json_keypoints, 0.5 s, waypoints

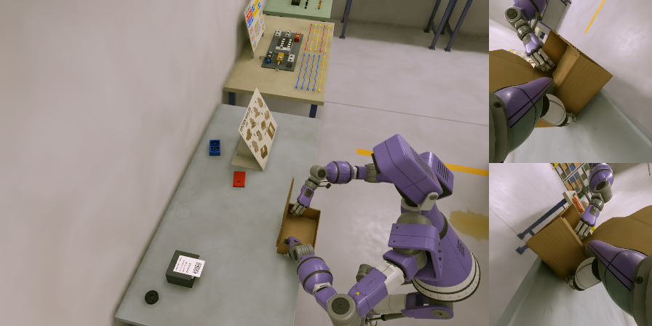R 531 -65 807, 34 22 -91, -14 97 19, 4, tips 14 47 122, 20 66 124, 4 68 123, -13 70 121. L 492 177 800, 40 11 -91, -17 98 5, 8, tips 13 -43 124, 21 -66 124, 4 -65 125, -12 -64 121. Base. Camera 327 1020 2202, 30 -64 -71, -90 -44 2
{"right": {"points": [490.0, -92.1, 916.4, 532.9, -77.1, 804.7, 529.5, -53.4, 809.2], "thumb": [14.4, 47.4, 121.5], "index": [20.3, 65.8, 123.7], "middle": [4.1, 67.8, 123.4], "ring": [-12.8, 69.8, 121.3]}, "left": {"points": [444.3, 164.0, 909.3, 489.9, 191.2, 800.7, 494.7, 163.7, 799.5], "thumb": [13.0, -42.8, 124.2], "index": [20.6, -66.3, 124.1], "middle": [4.2, -65.3, 124.9], "ring": [-12.4, -63.8, 121.1]}, "base": [0.0, 0.0, 0.000]}

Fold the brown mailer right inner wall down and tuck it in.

{"right": {"points": [471.9, -81.0, 910.5, 531.1, -71.5, 806.1, 527.8, -51.8, 807.9], "thumb": [17.4, 58.2, 117.0], "index": [21.5, 66.9, 123.8], "middle": [4.1, 66.9, 123.4], "ring": [-12.8, 67.8, 120.3]}, "left": {"points": [444.6, 163.9, 905.7, 490.2, 187.6, 796.8, 493.6, 167.9, 795.8], "thumb": [15.9, -51.8, 121.4], "index": [20.7, -65.4, 124.4], "middle": [4.3, -64.3, 124.1], "ring": [-12.3, -62.9, 120.9]}, "base": [-0.1, 0.4, 0.001]}
